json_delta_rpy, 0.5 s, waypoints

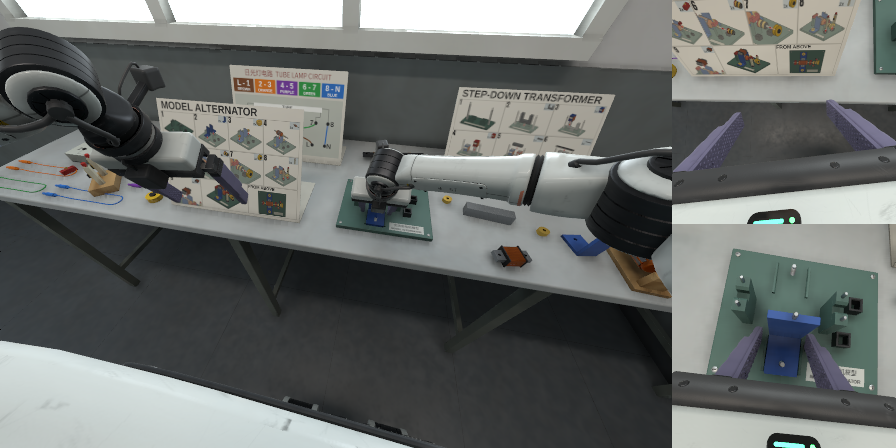R 629 1 35, 51 0 -86, 1 -100 1, 66. L 429 342 192, 41 7 -91, 18 -98 0, 128. Base. Head 12 48. Camera 147 17 494, 65 14 -75, 21 -98 0

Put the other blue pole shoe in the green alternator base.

{"right": {"position": {"x": -43.6, "y": -1.4, "z": 78.7}, "rotation": {"roll": -0.1, "pitch": 0.0, "yaw": 0.2}}, "left": {"position": {"x": -0.1, "y": 0.0, "z": 0.1}}}
